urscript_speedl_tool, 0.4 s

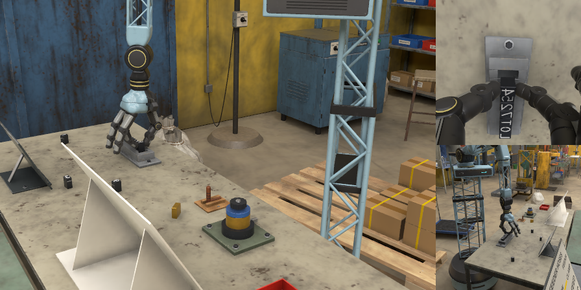R -252 586 1588, -3 100 -3, -83 -4 -56, 16, tips 0 -22 175, 30 95 176, 0 18 177, -30 95 176. Camera 651, 0 35 94, 100 0 0

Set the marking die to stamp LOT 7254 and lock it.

speedl(in_tool([-0.005, -0.001, 0.012, 0.00, 0.00, 0.00]), a=5)
rq_move(252)
set_thumb([0.000, 0.000, 0.000])
set_index([0.000, 0.000, 0.000])
set_middle([0.000, 0.000, 0.000])
set_ring([0.000, 0.000, 0.000])
